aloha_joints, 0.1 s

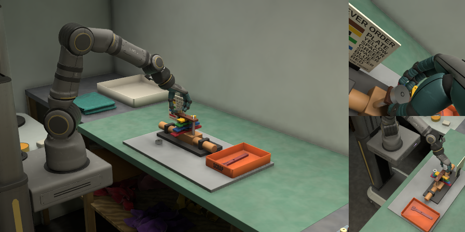R joints 40 8 39 114 -28 26 34, 512 -36 141, 0 0 -100, 97 -26 0, 31, tips 13 17 105, 20 61 106, 6 61 105. Torso joints 527. Base. Camera -522 -1301 711, 59 73 -34, 78 -63 -1
[0.707, 0.132, 0.681, 1.992, -0.494, 0.454, 0.588, 0.39, 0.013, 0.017, 0.105, 0.020, 0.061, 0.106, 0.006, 0.061, 0.105, 0.527, 0.000, 0.000, 0.000]

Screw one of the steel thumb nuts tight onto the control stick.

[0.710, 0.130, 0.682, 1.994, -0.489, 0.452, 0.582, 0.28, 0.013, 0.022, 0.105, 0.020, 0.055, 0.106, 0.006, 0.056, 0.105, 0.527, 0.000, 0.000, 0.000]
